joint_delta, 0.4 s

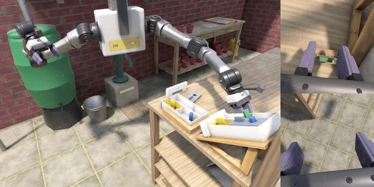R joints -34 61 76 134 -70 95 -17, 273 -447 307, 49 42 -76, 68 -73 4, 94. L joints 74 25 -72 39 -128 53 35, 805 353 90, 59 15 -79, 25 -97 0, 40. Torso joints 289. Base. Camera 1256 -259 624, -81 24 -54, 32 95 -6

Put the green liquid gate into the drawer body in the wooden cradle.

L491494498488497484497500
